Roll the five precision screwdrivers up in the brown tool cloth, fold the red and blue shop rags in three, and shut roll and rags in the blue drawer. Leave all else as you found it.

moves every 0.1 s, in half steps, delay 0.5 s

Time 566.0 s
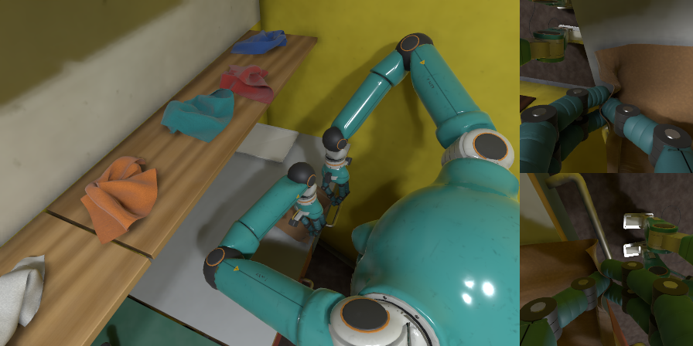C545 R546704415508599486574485435000t500494646i512504647m488504648e591596449 L524704386517599496426515565000t500505647i512494647m488495647e468654330

R514482488t500483500i500518500m500518500 L514480488t500518500i500484500m500483500
R507474495502500502500t500486500i500515500m500515500 L505472497502500502500t500515500i500487500
R500470500i500508500 L497470504503500505500t500507500
R495468505504500503500i500503500 L493466507503500505500i500497500
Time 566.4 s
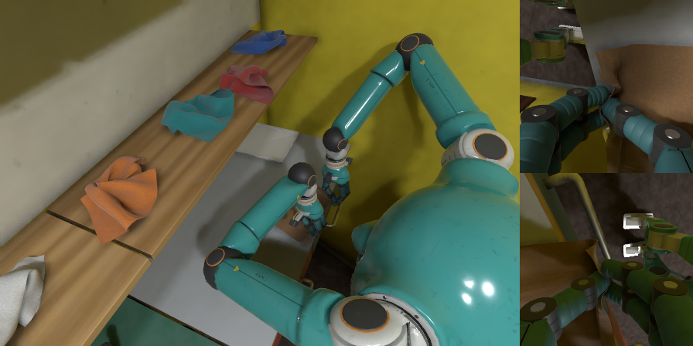C545 R546704415508599486574485435000t500494646i512504647m488504648e592596449 L524703385517599496426515565000t500505647i512494647m488495647e468654330

R493470507504500503500m500501500 L491468507503500505500
R491474509503500505500 L488474512503500505500
R486480510503500505500 L483482516503500505500
R482488513506500503500e493488495 L481490519503498505500
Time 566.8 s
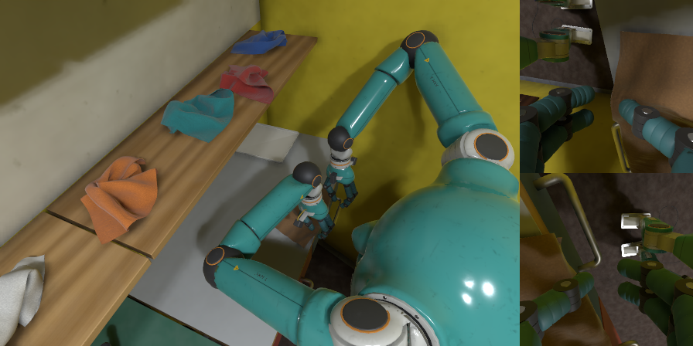C545 R548700413507599487574486435024t500479646i512520647m488519647e595594448 L527700383516599496426514565024t500521646i512480646m488480647e468653331

R475492516506500503500e485488494 L476494523503498505500
R473496518503500505500 L476496525503500507500
R475496520503500505500 L476496525503500507500
R476496521505500505500 L478496525501500506500
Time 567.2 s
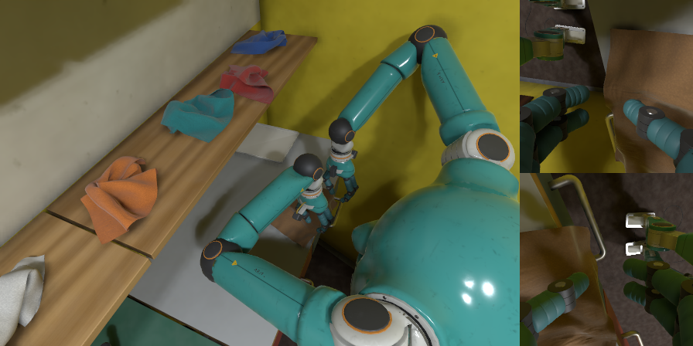C545 R547694414504599489575490434029t500476646i512522647m488523647e598591448 L524693385512599499425510566029t500524646i512478646m488477647e467648332

R475496520505500505500 L476496525501500506500
R473496518506500503500 L476496525503500505500
R475496518506500503500 L476496523503498505500
R475496518505500505500 L476494523503498507500
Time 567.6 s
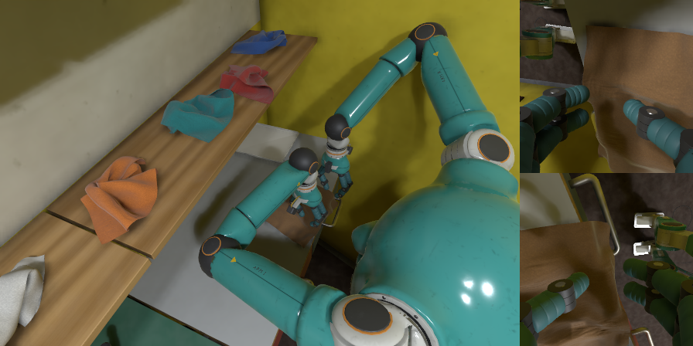C545 R542692418502600492575494434029t500476646i512522647m488523647e597590447 L520692390509600502424506565029t500524646i512478646m488477647e467646333

R475496518505500505500 L478494525503500507500
R475496518503500505500 L478496525503500507500
R475496520503500505500e486498496 L476496523503500507500
R475496518506500503500 L478496523503500505500
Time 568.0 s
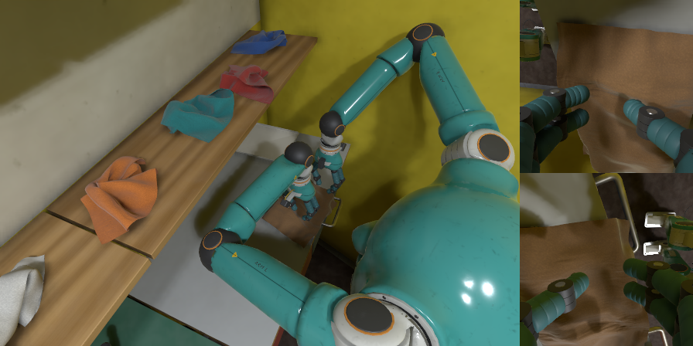C545 R537691422499600496575498434029t500476646i512522647m488523647e595590446 L515691395505600503424502565029t500524646i512478646m488477647e467643335

R475494518506500503500 L478496525503500505500
R475496518505500505500 L476496525503498507500
R477496519505500505500 L478496523503498507500
R481498515 L483496518
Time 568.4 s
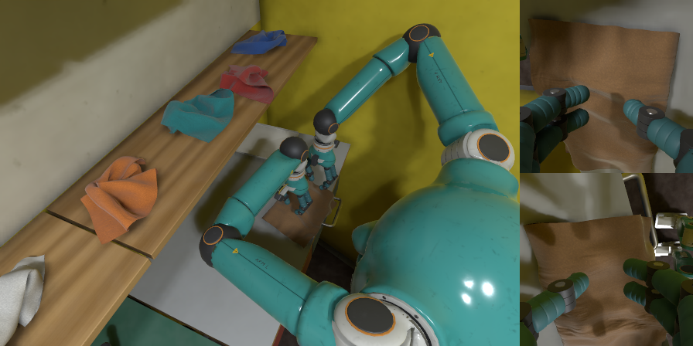C545 R531690426496600499575503434029t500476646i512522647m488523647e593590446 L509690400500600505424497565029t500524646i512478646m488477647e468641336

R486498510502500502500 L488498512502500502500
R493500505 L493498507
hold
L500500500
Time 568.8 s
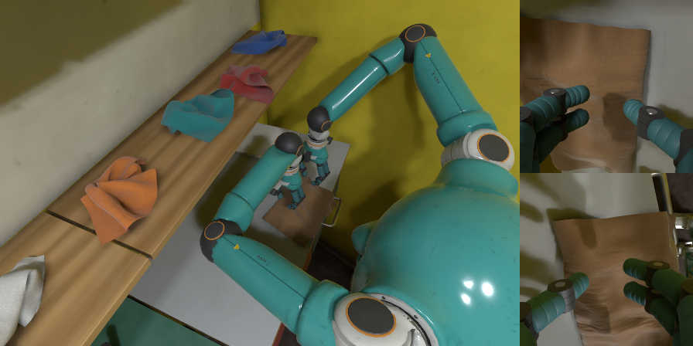C545 R525689430493600503575507434029t500476646i512522647m488523647e590589445 L504689405496600507424493564029t500524646i512478646m488477647e468639338

hold
R500500500502500500500
R496504497504498503500 L498504500502500502500
R494508497503498505500 L496510497505498505500
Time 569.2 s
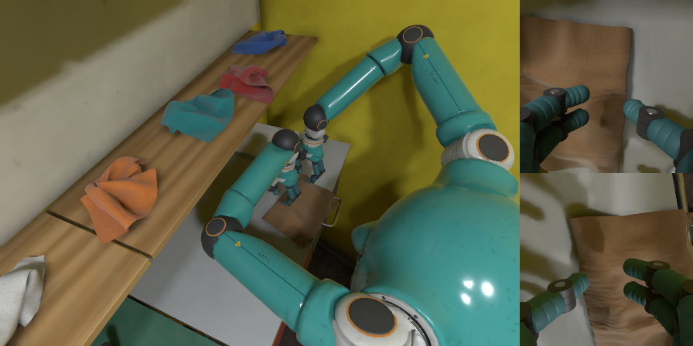C545 R522689432491600505575510434029t500476646i512522647m488523647e589590445 L501689408494600508424490564029t500524646i512478646m488477647e469637339

R490514496505496507500 L496516497507498509500
R486518496509496509500 L494518497507498509500
R486520496509496509500e483500495 L496518497509496509500
R486520496508496511500 L494520497509496509500
R488522496507496509500 L496522499507498509500
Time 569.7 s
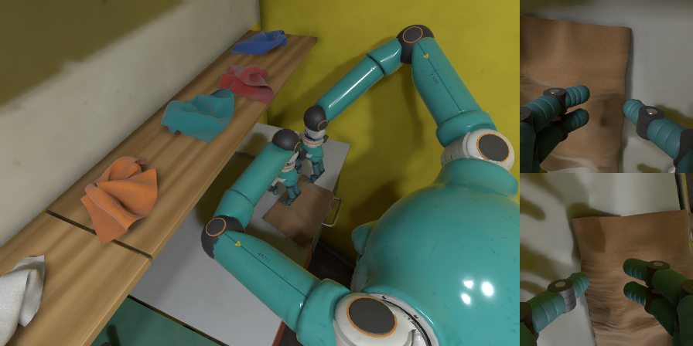C545 R522689432490599506575511435029t500476646i512522647m488523647e588590445 L501689408493599508424489564029t500524646i512478646m488477647e469637339

R492526497503496505500 L496528499505498507500
R494522499502498502500 L498522502
R498516502 L498516502
R500510502
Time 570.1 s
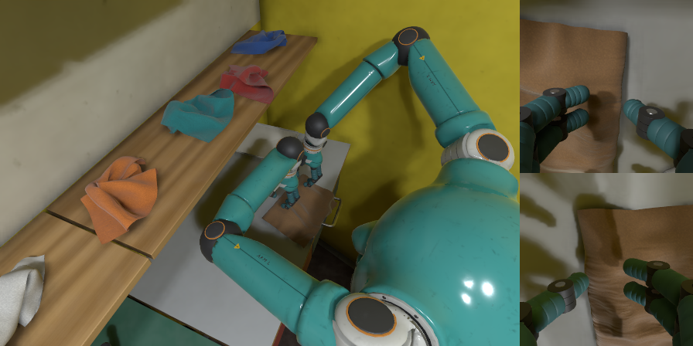C545 R519692432484598511576519438029t500476646i512522647m488523647e586591445 L500692408487598513423481561029t500524646i512478646m488477647e468639337

R500504500 L500504500
hold
hold
R500502500 L500502500
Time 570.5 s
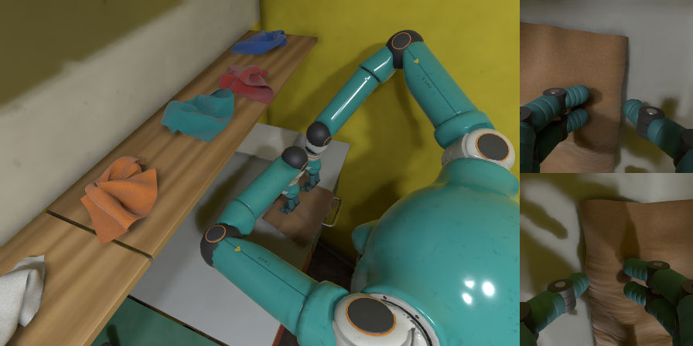C545 R517697431480597513576524440029t500476646i512522647m488523647e583593445 L499697408481597517424475559029t500524646i512478646m488477647e468641336

R500504500 L500504500
hold
hold
hold
hold
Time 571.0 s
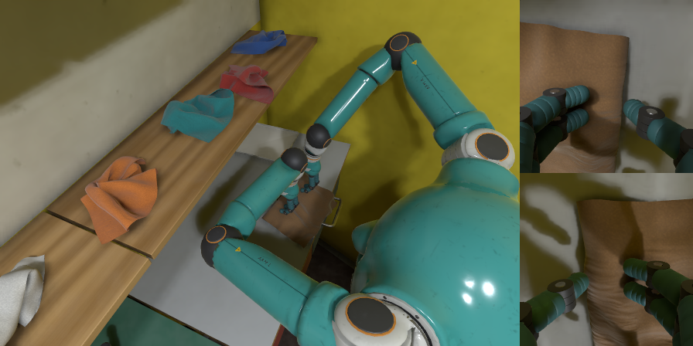C545 R517698431479597513576524440029t500476646i512522647m488523647e582594445 L499699408481597517424475559029t500524646i512478646m488477647e468642336

R500502500 L500502500
R500504500 L500504500
hold
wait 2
R500502500 L500502500
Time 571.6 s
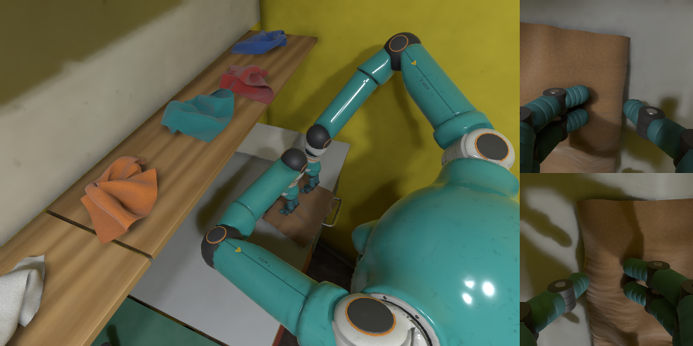C545 R517699431479597513576524440029t500476646i512522647m488523647e582594445 L499699408482597517424475559029t500524646i512478646m488477647e468642336

R500504500 L500504500
hold
hold
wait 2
R500502500 L500502500
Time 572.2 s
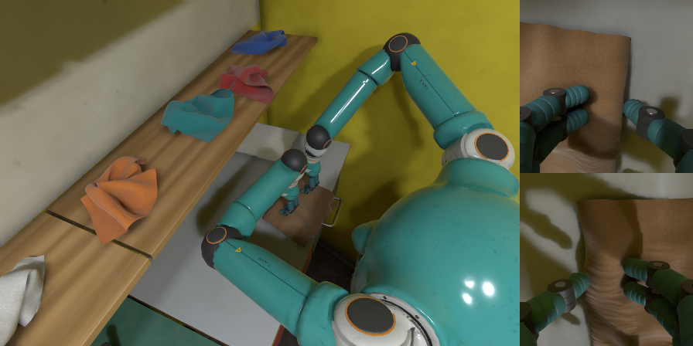C545 R517700431479597513576524440029t500476646i512522647m488523647e582594445 L499700408481597517424475559029t500524646i512478646m488477647e468643336

R500504500 L500504500
L500504500
hold
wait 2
R500502500 L500502500
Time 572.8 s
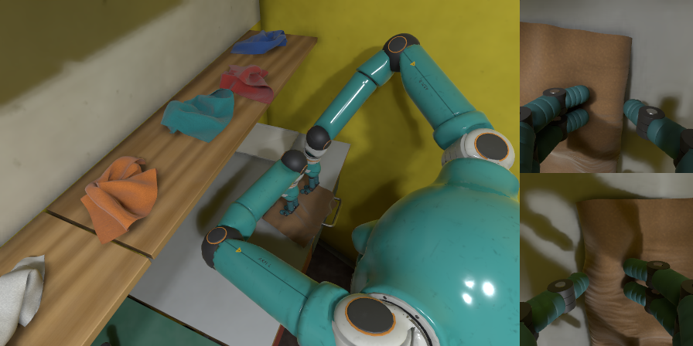C545 R517700431479597513576524440029t500476646i512522647m488523647e582595445 L499700408482597517424475559029t500524646i512478646m488477647e468643336

R500504500 L500504500
R500504500
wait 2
R500502500 L500504500
R500504500
L498504500
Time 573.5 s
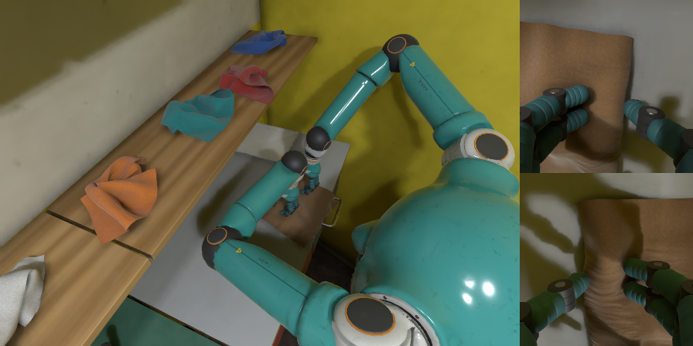C545 R517701431479597513576524440029t500476646i512522647m488523647e581595446 L499701408482597517424475559029t500524646i512478646m488478646e468643336

hold
Lm500498501
hold
R500502502
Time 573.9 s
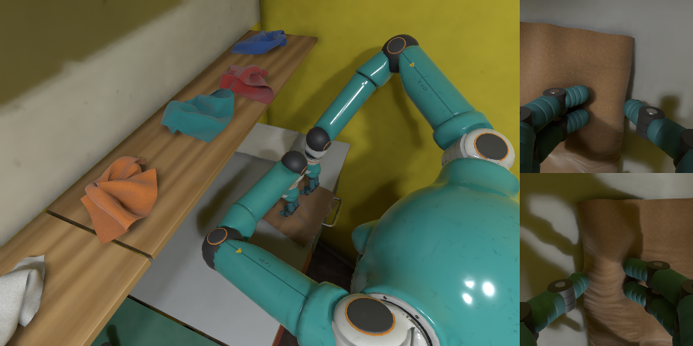C545 R517701431479597513576524440029t500476646i512522647m488523647e581595446 L499701408482597517424475559029t500524646i512478646m488478646e468643336

hold
R500504500 Lm500497502
Li500499501
L500504500
hold
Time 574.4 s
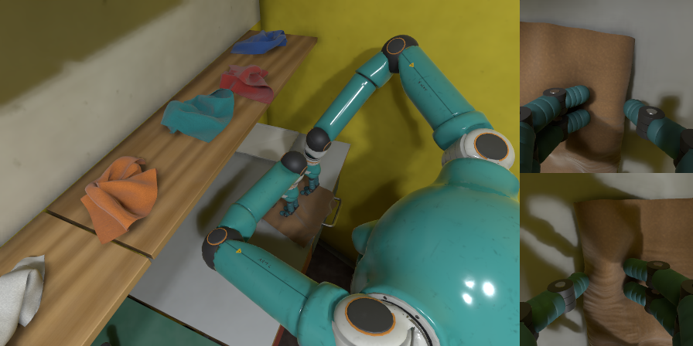C545 R517702431479597513576524440029t500476646i512522647m488523647e581596446 L499701408482597517424475559029t500524646i512478646m488479646e468644336

Lm500496501
R498500502 L498504502
R493500505 L493504505m500495501
R489500508 L491504509
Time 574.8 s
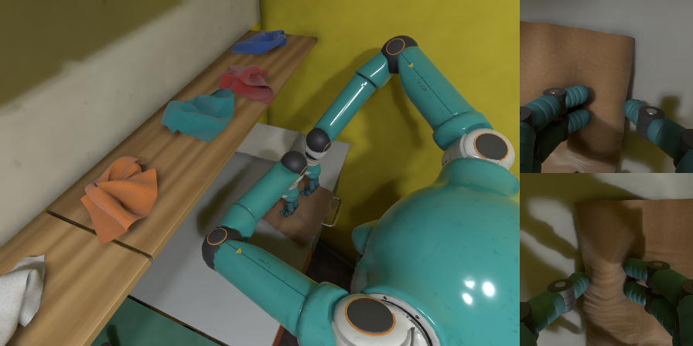C545 R517702431479597513576524440029t500476646i512522647m488523647e581596446 L499701408482597517424475559029t500524646i512478647m488479647e468644336

R488500510 L488502510i500499500
R488500510 L486502510
R486500510 L486502510i500500499
R486500510 L486502510
R488500510 L488500510
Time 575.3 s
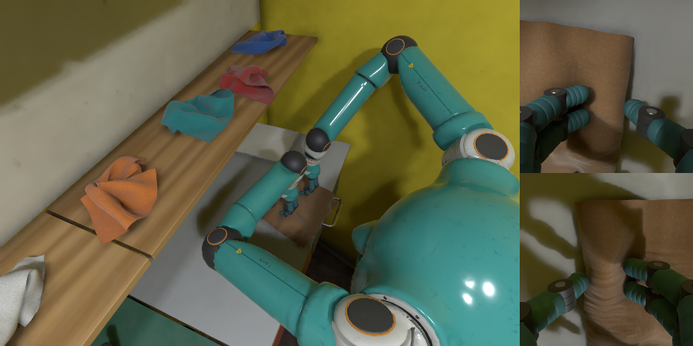C545 R517702432480597513576524440029t500476646i512522647m488523647e581596446 L498701408482597517423475559029t500524646i512478647m488478646e468643336

R488500510 L488500510
R488502510e490498496 L488500510m500501500
R486502510 L488500510m500503499
R487500508 L487500508
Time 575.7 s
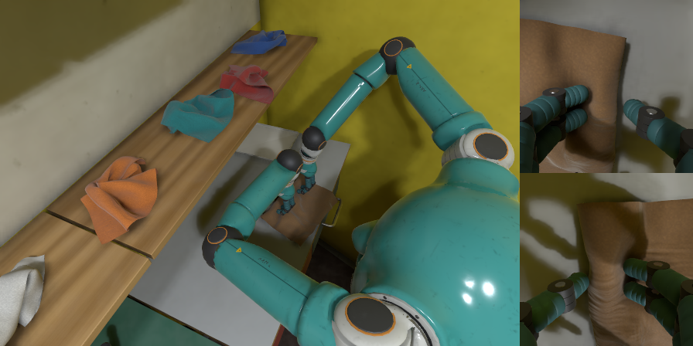C545 R514702434480597513576524440029t500476646i512522647m488523647e580597445 L496702410482597517423475559030t500524646i512477647m488476647e468643336

R486498510 L489500508
L493502505
hold
L500500502i500500501
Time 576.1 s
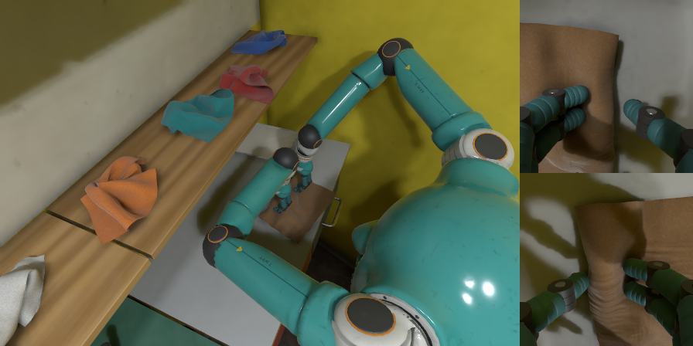C545 R512702436480597513576524440029t500476646i512522647m488523647e578597445 L493701412482597517424475559031t500524646i512477646m488474647e469643337

hold
Rm500499499 L500500500i500501501
R500496500 Li500501500
R502488500
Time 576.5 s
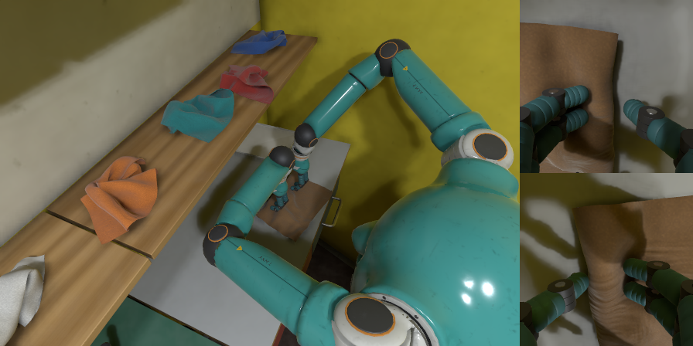C545 R509702438480597513576524440029t500476646i512522647m488523647e577598445 L491702414482597517424475559030t500524646i512477646m488477647e469643337

R502482498m500501500
R502480498m500501501
R495486505
R486494510500500500500
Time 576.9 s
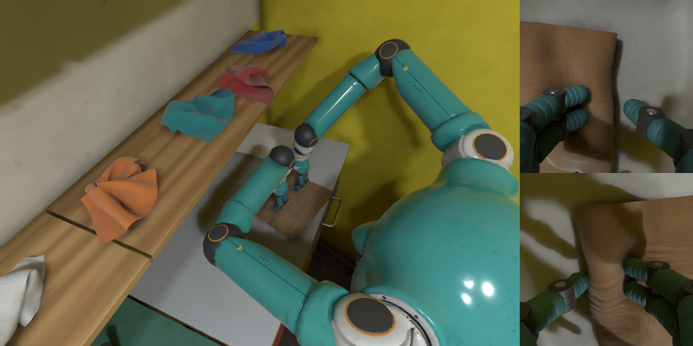C545 R509702438480597513576524440029t500476646i512522647m488522647e577598445 L491701414482597517424475559030t500524646i512477647m488477647e469642337

R484502512
R486506510
R491510507
R493510505
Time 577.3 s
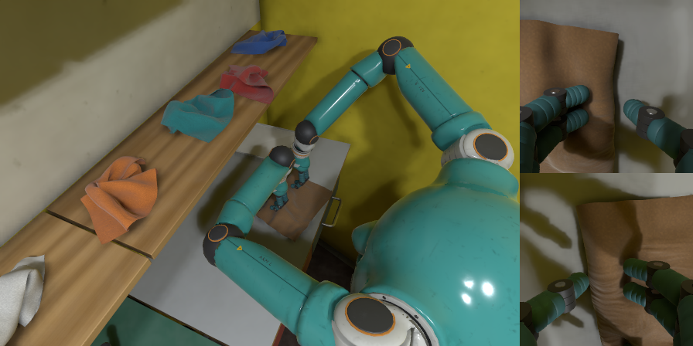C545 R510699437479597514576525440029t500476646i512522647m488522646e578596445 L491701414482597517424475559029t500524646i512478647m488477646e469642337

hold
hold
hold
hold
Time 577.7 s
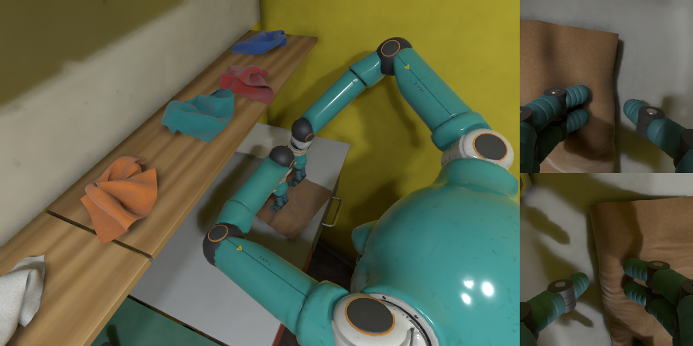C545 R507699440480597513576524440030t500476646i512522647m488523647e577597445 L491702414482597517424475559029t500524646i512478647m488477646e469642337

R500502500
R500504500
hold
hold
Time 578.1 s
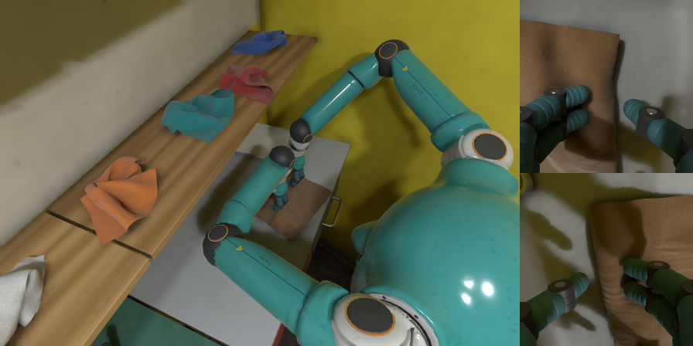C545 R506700440479597513576525440030t500476646i512522647m488523647e576598445 L491701414482597517424475559029t500524646i512478647m488477646e469642337

hold
R500502500
R498502502 L498500502
R493502505 L493502505
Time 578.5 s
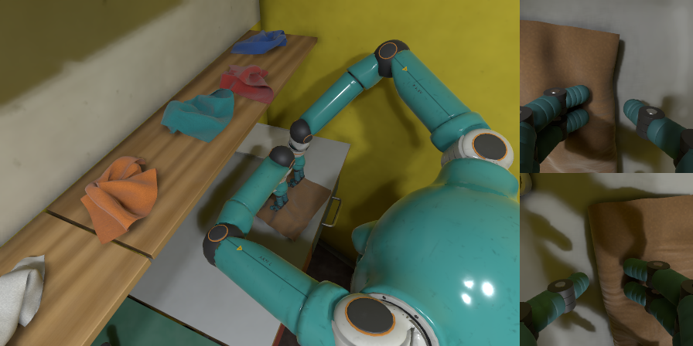C545 R506700440479597513576525440029t500476646i512522647m488523647e576598445 L491701414482597517424475559029t500524646i512478647m488477646e469642337

R491500509 L491502509
R490502511 L488502510
R488502510 L488500510
R489500508 L489500508
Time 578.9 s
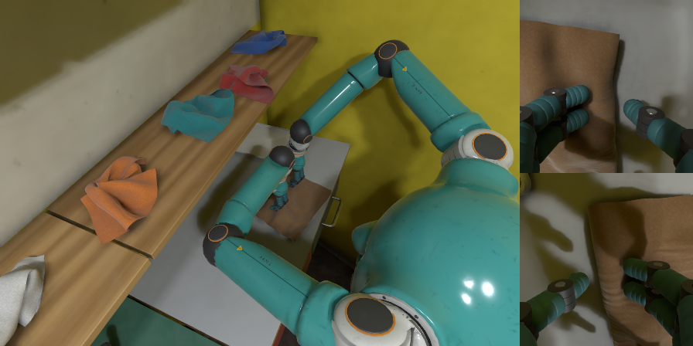C545 R506700440479597514576525440029t500476646i512522647m488523647e576598445 L491701414482597517424475559029t500524646i512478647m488477646e469642337

R489500508e492500497 L489500508
R488502510e490500496 L488502510
R486500510 L488502510i500500499
R489500508 L489502508
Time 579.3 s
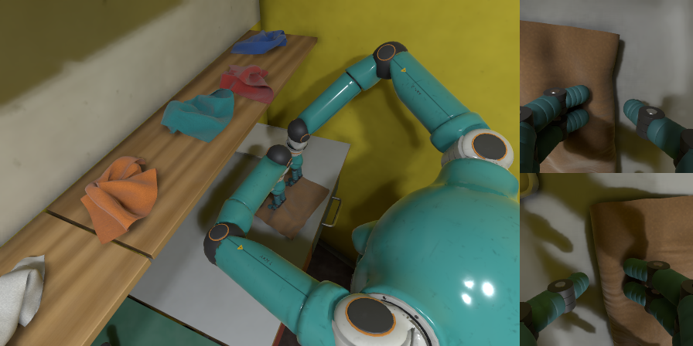C545 R504701442480597513576524440029t500476646i512522646m488523647e575599445 L489702416482597517424475559029t500524646i512478647m488478646e469642338

R491502507 L491500507
R495502503 L495500503i500499500
Li500499501
hold
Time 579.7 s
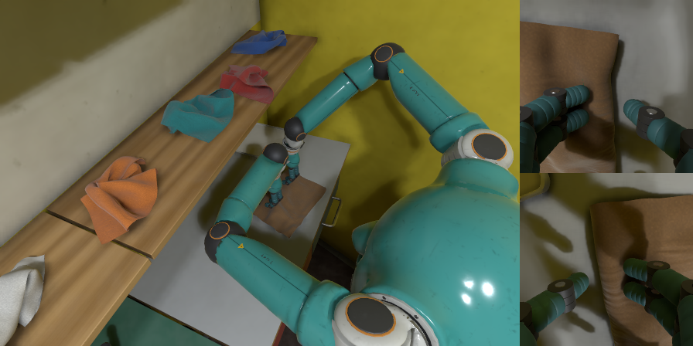C545 R502701444480597513576524440029t500476646i512522646m488522647e574599444 L486702418482597517423475559029t500524646i512478647m488478646e470642338

hold
hold
R500496500t500492500i500510501m500509500 L498496502t500509500i500490501m500491500
R500490500t500483500i500521500m500520499 L498490502t500517500i500479500m500483500
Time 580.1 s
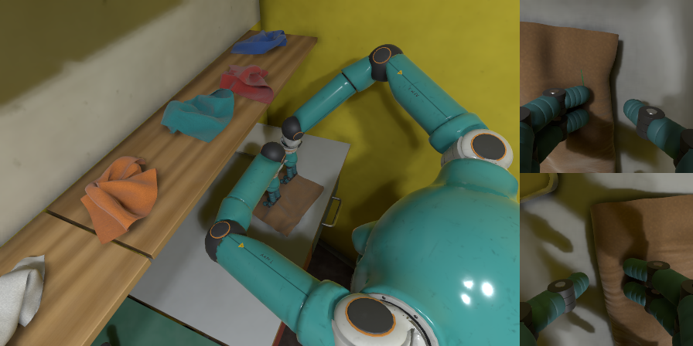C545 R500701445480597513576524440029t500476646i512522646m488523647e573600444 L485702418482597517424475559029t500524646i512478646m488478646e470642339

R502482500t500484500i500522500m500520499 L500482500t500520500i500474499m500480500
R502478500i500511500m500511500 L502478498i500485499
R506480501 L499480496498500498500i500495500
R508486503498498498500t500498500i500499500 L495486491i500501500
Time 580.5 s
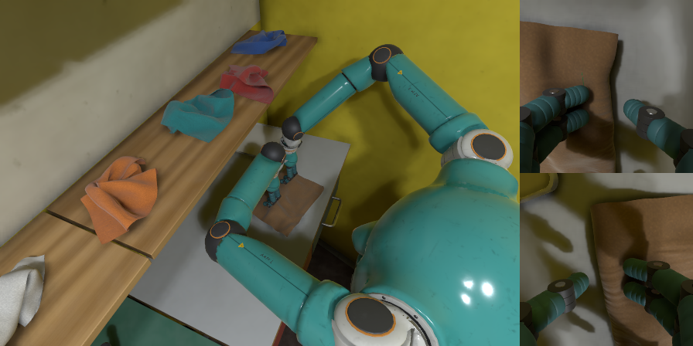C545 R500700445480597513576524440030t500476646i512523646m488523647e573600444 L485701419482597517424475559030t500524646i512477646m488477646e470642339

R511492508497496495500m500499500 L494492485497498495500
R514498512495496495500 L493498479495496493500i500501500
R518502515495496493500 L492502476495494493500
R518500517495496493500 L492500476495496493500
